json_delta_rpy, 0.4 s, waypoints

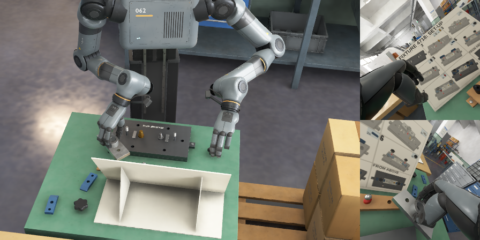R 375 -183 108, 3 -3 -100, 70 -71 4, 33, tips 17 22 123, 26 71 125, 6 72 125, -14 42 56. L 512 164 172, 32 -12 -94, -88 33 -34, 32, tips 17 -23 124, 26 -71 125, 6 -71 125, -13 -40 67. Base. Camera 1655 -152 1350, -74 12 -67, 12 99 5

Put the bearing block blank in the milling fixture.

{"right": {"position": {"x": -52.9, "y": 107.0, "z": 1.2}, "rotation": {"roll": -1.6, "pitch": -2.0, "yaw": 28.6}, "grip": 0.19, "thumb": {"thumb_x": 3.9, "thumb_y": 31.9, "thumb_z": -11.0}, "index": {"index_x": -1.0, "index_y": -16.6, "index_z": -4.2}, "middle": {"middle_x": 0.0, "middle_y": -16.7, "middle_z": -6.1}, "ring": {"ring_x": 0.2, "ring_y": -0.4, "ring_z": 0.7}}, "left": {"position": {"x": -0.7, "y": 0.3, "z": 0.3}, "thumb": {"thumb_x": -0.1, "thumb_y": 0.4, "thumb_z": -0.2}, "index": {"index_x": -0.3, "index_y": -0.2, "index_z": 0.0}, "middle": {"middle_x": 0.0, "middle_y": -0.2, "middle_z": 0.1}, "ring": {"ring_x": 0.0, "ring_y": 0.3, "ring_z": 0.2}}}
